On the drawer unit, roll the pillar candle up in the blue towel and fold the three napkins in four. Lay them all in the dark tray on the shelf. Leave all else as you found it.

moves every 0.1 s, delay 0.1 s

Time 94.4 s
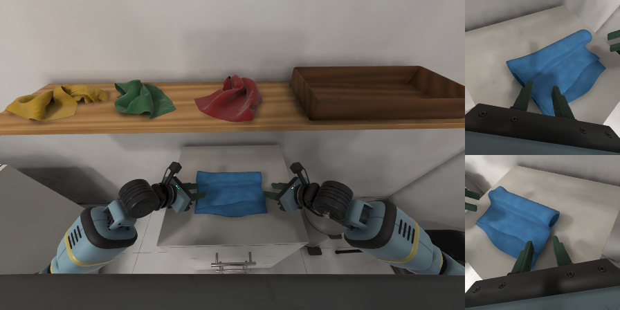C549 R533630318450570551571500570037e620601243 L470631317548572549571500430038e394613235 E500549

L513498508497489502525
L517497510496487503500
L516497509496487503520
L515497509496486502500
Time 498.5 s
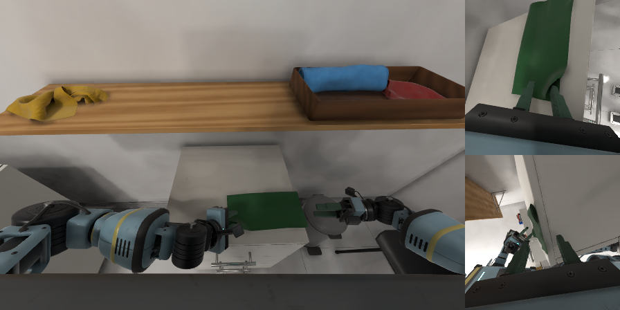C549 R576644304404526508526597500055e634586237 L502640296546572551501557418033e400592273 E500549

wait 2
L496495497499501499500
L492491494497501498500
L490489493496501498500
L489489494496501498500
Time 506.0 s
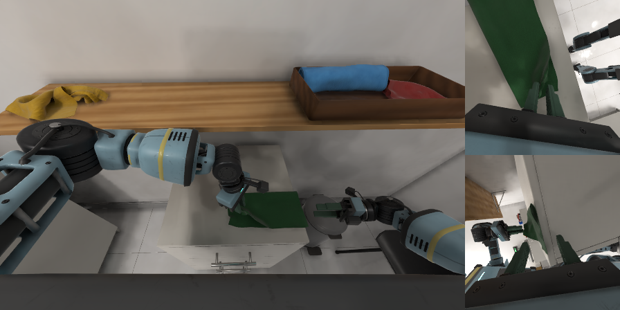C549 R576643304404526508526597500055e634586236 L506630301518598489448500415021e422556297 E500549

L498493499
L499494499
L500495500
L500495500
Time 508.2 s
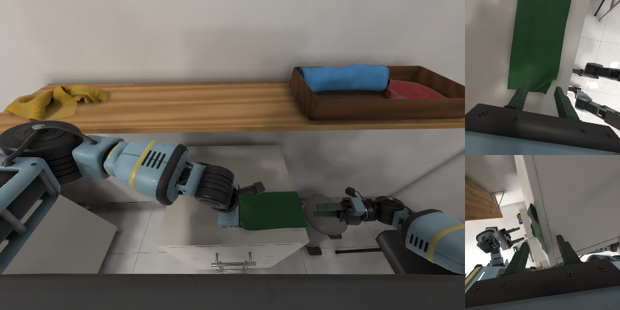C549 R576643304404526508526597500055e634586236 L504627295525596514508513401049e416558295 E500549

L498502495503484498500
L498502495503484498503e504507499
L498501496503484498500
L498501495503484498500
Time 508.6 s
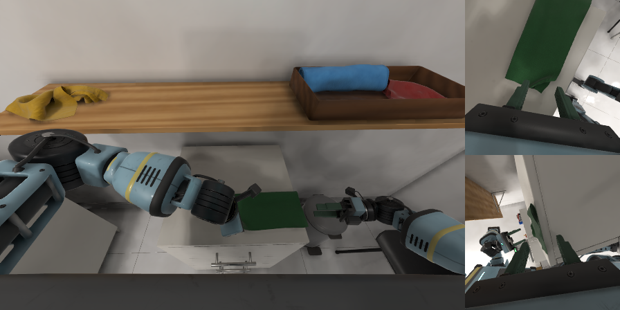C549 R576643304404526508526597500055e634586236 L503628293523594523529516406052e417561295 E500549

L498502495503484498500
L498502495503484498504
L497502495503484498500
L497502495503484498500
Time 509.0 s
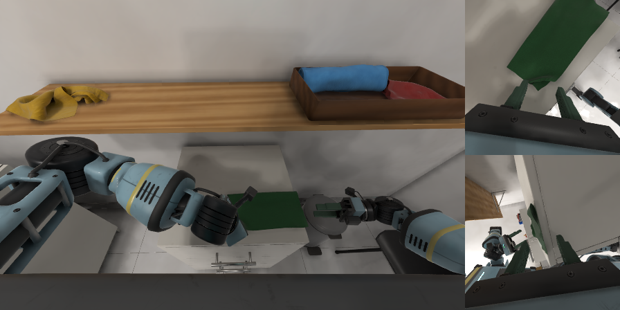C549 R576644304404526508526597500055e634586237 L503629291519592533551519416056e419566294 E500549

L498503496503485497500e507510499
L500504497503486495500
L500505497504486495500
L500506498504486495500
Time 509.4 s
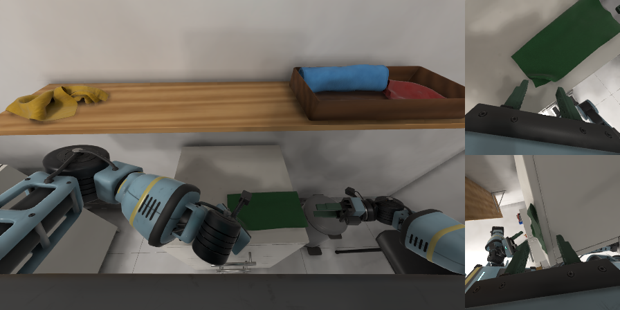C549 R576644304404526508526597500055e634586236 L502630289516590541570519431056e422571293 E500549

L500506498504487494500
L499505498504487494500
L499505497504486494500
L500506497504486495500
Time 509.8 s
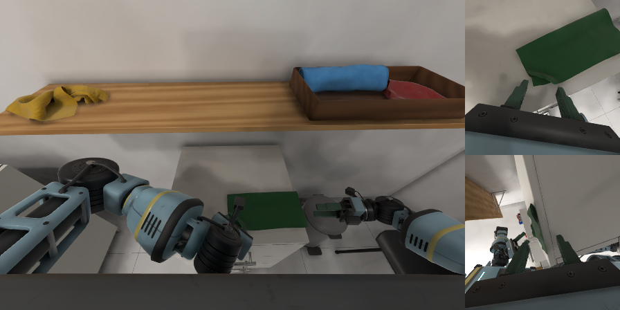C549 R576644304404526508526597500055e634586236 L502632288514586550584517448056e423578291 E500549

L500506498504486495500e508514494
L499505498504486494500e508513494
L499505497504486494500
L499506497504486495500
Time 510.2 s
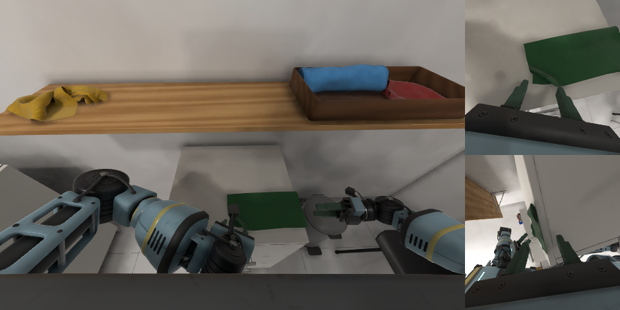C549 R576644304404526508526597500055e634586236 L501635287509581558595511471056e427587287 E500549

L499505497505487495500
L499505497505487494500
L499505497504486494500
L498506498503487495500e507512492
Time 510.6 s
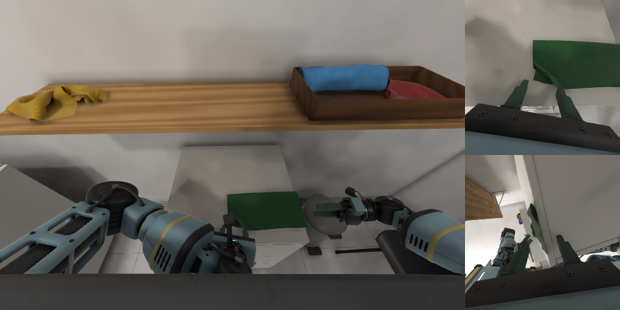C549 R576644304404526508526597500055e634586236 L501637286504577564599505488056e430592284 E500549

L499510500502492497500e503507495
L500514503e500504496
L500510503
hold
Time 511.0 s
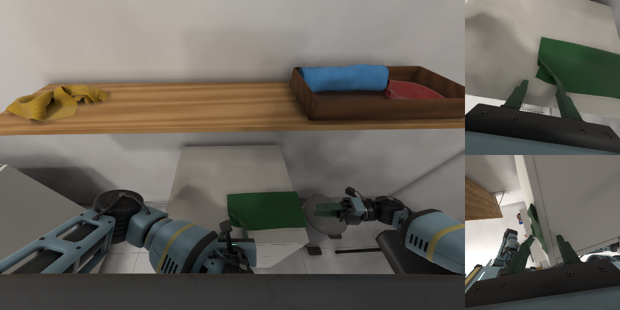C549 R576644304404526508526597500055e634586237 L501642286499574567600500501056e431596281 E500549

L500500500
hold
hold
L496502503
L493504506
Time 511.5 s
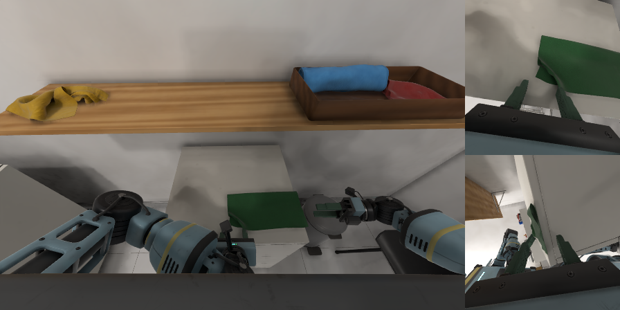C549 R576644304404526508526597500055e634586237 L500642286499575567600500501056e431596281 E500549

L495503507
L498501508
L500500508
L500500508
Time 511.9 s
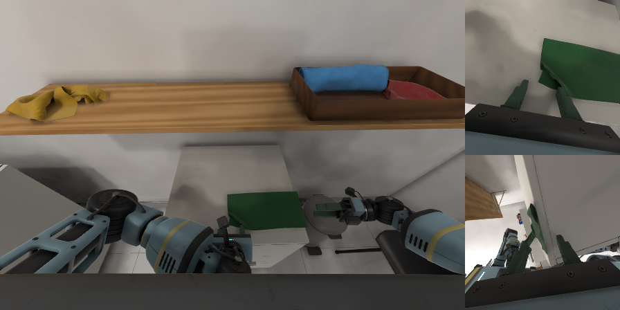C549 R576644304404526508526597500055e634586237 L499643290499574567600500501056e428595282 E500549

L500499507
L499498507
L499497506
L499498506
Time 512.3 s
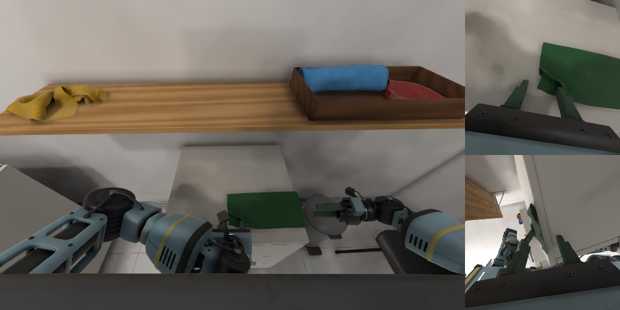C549 R576644304404526508526597500055e634586237 L498642293499575567600500501056e427594282 E500549

L497498503e497495503
L495499501
L494500499
L493500499
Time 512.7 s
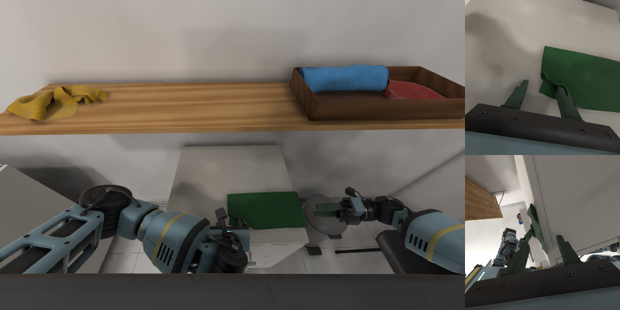C549 R576644304404526508526597500055e634586237 L497642294499574567600500501056e425593283 E500549

L492500499
L493500499
L493500498
L492499497
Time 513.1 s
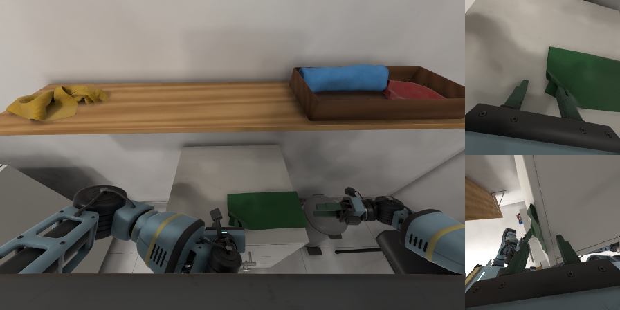C549 R576644304404526508526597500055e634586237 L494642293499574567600500501056e422592283 E500549

L492500497
L493500496
L493500496
L492499497e494497501
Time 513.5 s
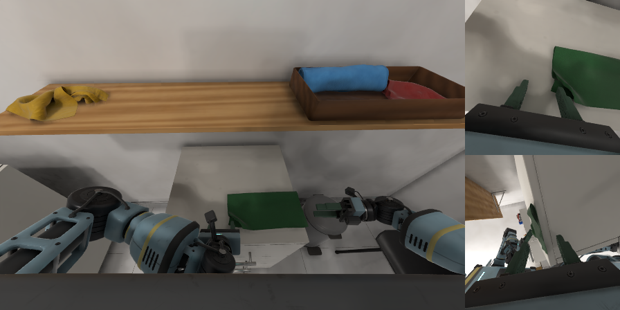C549 R576644304404526508526597500055e634586237 L490641291499575567600500501056e419593282 E500549

L489498495
L487498493
L486498493
L487497494
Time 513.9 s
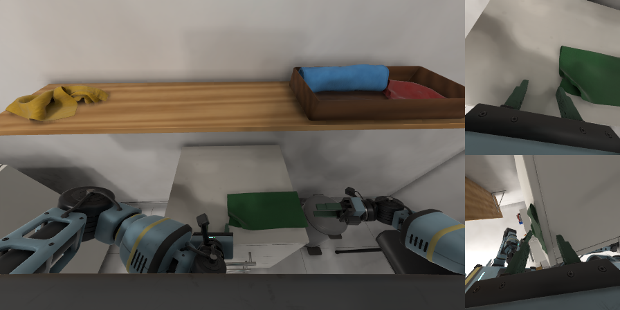C549 R576644304404526508526597500055e634586236 L486641289499575567600500501056e416592281 E500549

L492498496
hold
hold
hold
R499491501500499497495 L499496500
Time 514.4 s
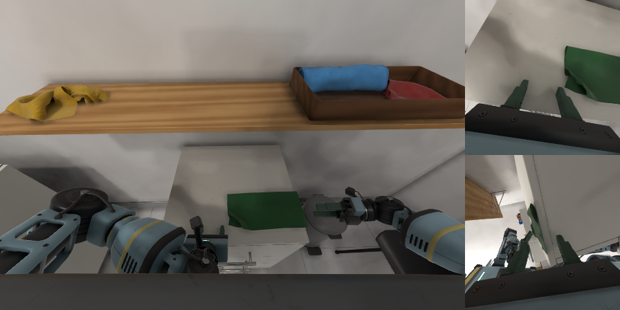C549 R576644304404526508526597500055e634586236 L483640288499574567600500501056e412591280 E500549

R497483502500499495500 L498492500
R497479502500500494494 L497489500e498494504
R496480502500500494494 L497490500e499494504
R485484504500500492500 L497490500e498495503
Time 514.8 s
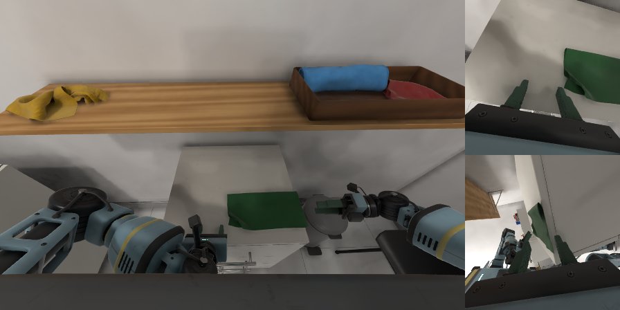C549 R575637305406533507533595501044e638579235 L482636288499574567600500501056e412589282 E500549

R473490505500500490494 L498491500500499499497e498496501
R467492505500500489500 L502493501496496496500
R467493505500500489494 L507496501491493493500
R471498504500500492500 L509497501488491491500
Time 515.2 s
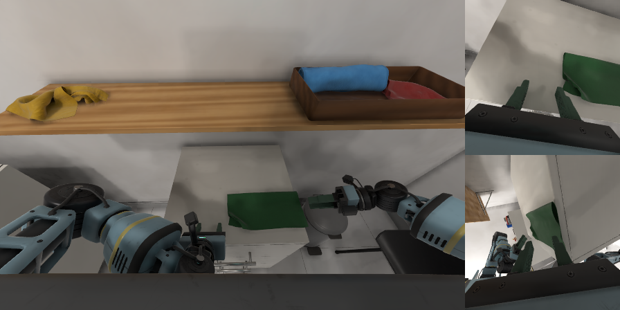C549 R564632307412546507546589501032e639576239 L482633288500577564600496505053e411589281 E500549

R476502502500500495494 L509497501488490491497
R478504501499499496500 L510497501489491491500
R477504501499499497494e494504513 L510497501489491491500
R477504502500500497500 L509497501488491491500
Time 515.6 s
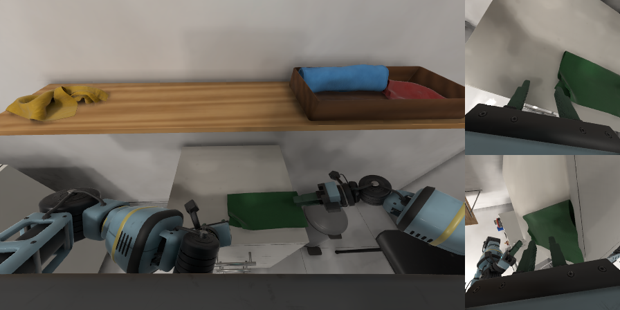C549 R554633308415553507553585501026e637577242 L486632288502586551597486519050e410591280 E500549

R478504501500500497494 L510497501488491491496
R478504501499499497500 L510497501489491491500e500502498
R478504501499499497496 L510496501489491491500
R478505501500499497500 L510496501489491491500
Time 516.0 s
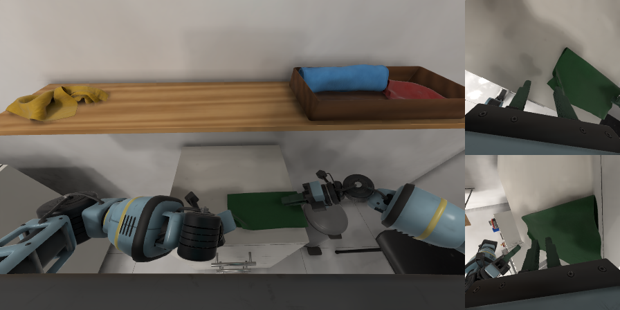C549 R544634309417556506556583501014e634579247 L490631289508593536591478535046e410592279 E500549

R477504501500499497497 L510496501489491491496
R477504501500500496500 L510496501489491491500
R479504502500500496497 L510496501488491491500
R486507501 L511496501488491491500
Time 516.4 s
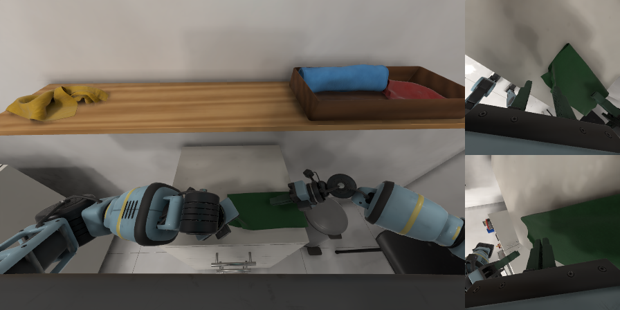C549 R533637309421561505561579501000e628583255 L495629289519596520580473553042e410595276 E500549

R494510500 L511495501489490491496
R499511499499500500500 L511495501489491491500
R498510500 L510496502489492492500
R497511501 L508501502492495496500
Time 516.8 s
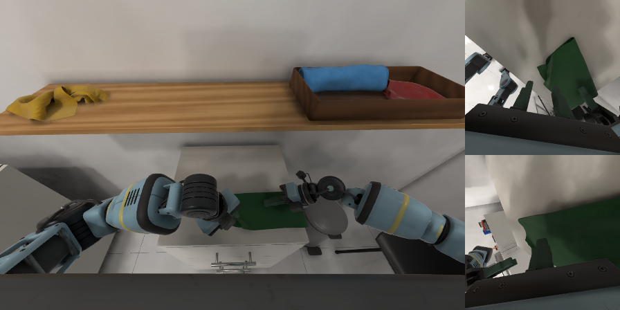C549 R530640309421562504562579501000e626585256 L499627290528596509570473567038e410597275 E500549

R498510500 L505505503495498501500
R501506500 L504506504496500504500
R503502500 L504507505496500504500
R504500500 L505508506496500504500
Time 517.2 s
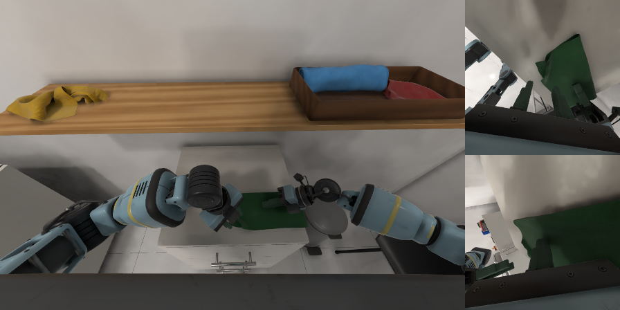C549 R530644309421562504562579501000e625587256 L502629291529596501566479572038e413598275 E500549

R505500500 L506509507496500504500e512497507
R504500500 L507509506496500504500e513496507
R504500500 L507509507496500504500
R504500500 L507508507496500503500
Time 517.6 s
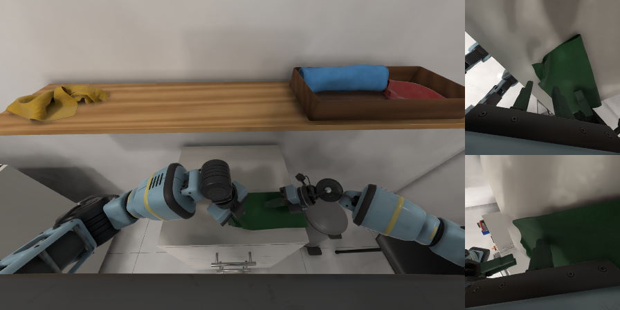C549 R531644309421562504562579501000e626586255 L504632293523597494567488573038e419597278 E500549

R504500500 L506508506497500503500
R503500500 L503505504498500502500
R501500500
hold
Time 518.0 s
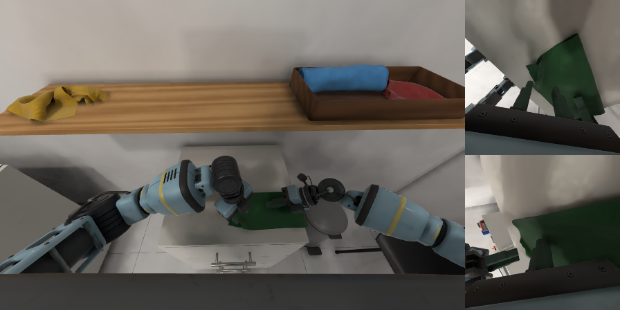C549 R533644309421562504562579501000e626586254 L506636296519598490567495574038e424597280 E500549

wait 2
R500501500
hold
R500502500
R500503500
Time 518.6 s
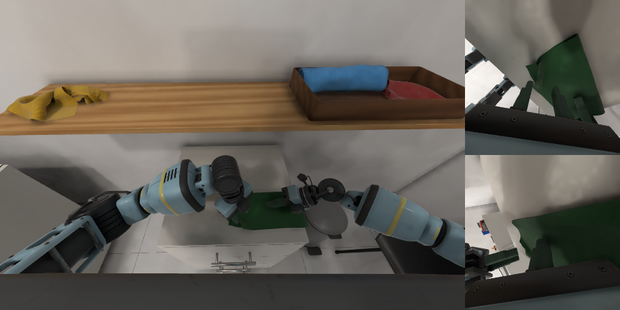C549 R533644309421562504562579501000e626586254 L506636296519598490567495574038e424597280 E500549

hold
hold
R502503500
R503503500
R505502500
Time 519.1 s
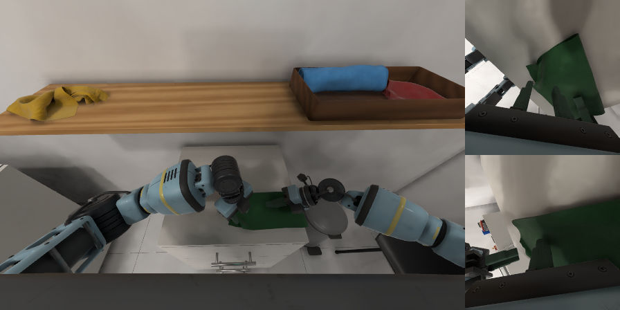C549 R533644309421561504561579501000e627586254 L506636296519598490567495574038e424597280 E500549

R506502500
R505502500
R505502500
R505502500
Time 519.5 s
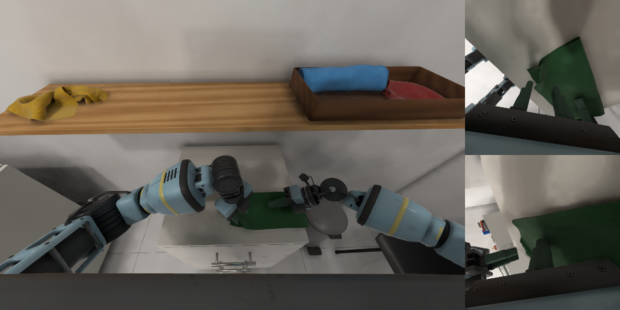C549 R535644310421561504561579501000e627586253 L506636296519598490567495574038e424597280 E500549

R505502500
R504502500
hold
hold
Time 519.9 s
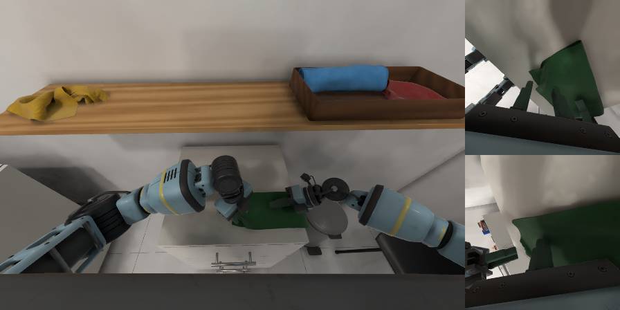C549 R536644310421561504561579501000e628585253 L506636296519598490567495574038e424597280 E500549

hold
L502508502499500501500
L503516503498500502500
L503519503498500503500
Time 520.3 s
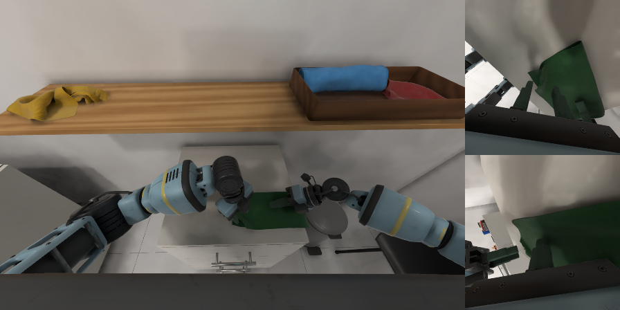C549 R536644310421561504561579501000e628585253 L507638297518598489567496574038e424597280 E500549

L503517503498500503500
L503512502
L501506501
L500503501
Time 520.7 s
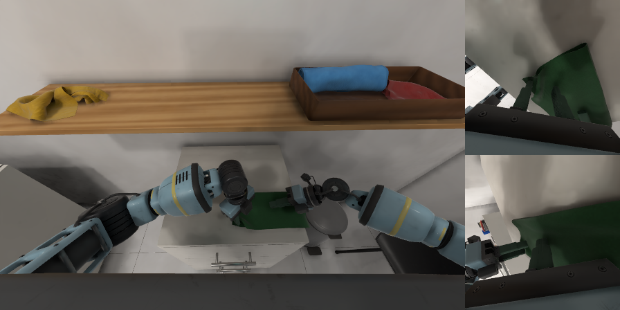C549 R536644310421561504561579501000e628585253 L508644298515598486568500574038e428599279 E500549

L500503501500500500494
L501502501
L502500502500500500494
L503500503
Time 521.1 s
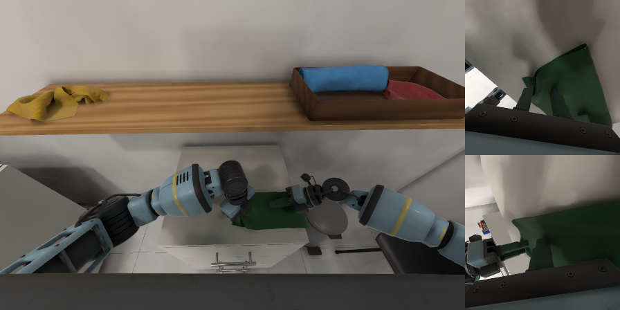C549 R536644310421561504561579501000e628585253 L508645298515598486568500574027e428599279 E500549

L503500503500500500494
L503500504
L503500504500500500494
L503500503
